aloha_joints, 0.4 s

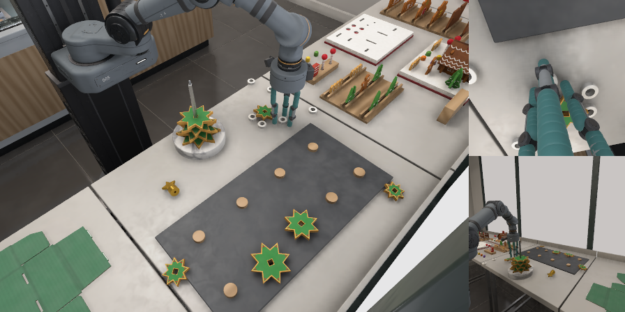R joints -35 6 55 66 -19 69 -21, 605 315 15, 0 0 -100, 50 -86 0, 39. Torso joints 710. Base. Camera 1048 -294 725, -48 42 -77, 69 72 -3
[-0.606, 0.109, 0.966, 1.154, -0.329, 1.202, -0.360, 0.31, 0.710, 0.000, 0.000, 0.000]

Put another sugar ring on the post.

[-0.605, 0.108, 0.967, 1.150, -0.330, 1.204, -0.361, 0.17, 0.710, 0.000, 0.000, 0.000]
